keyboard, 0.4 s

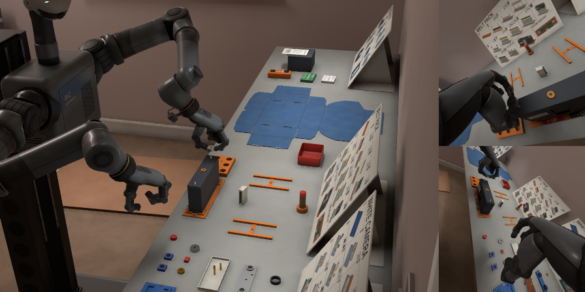R -190 777 1154, 0 100 1, 87 -1 48, 29, tips 17 16 108, 27 78 109, 6 44 75, -13 40 66. L -47 826 1527, 1 100 6, -100 1 3, 9, tips 17 -28 108, 25 -62 109, 6 -45 63, -13 -42 57. Base. Camera 1789, -1 47 88, 100 3 0

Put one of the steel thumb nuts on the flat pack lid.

L> d1 f5 w3 x9
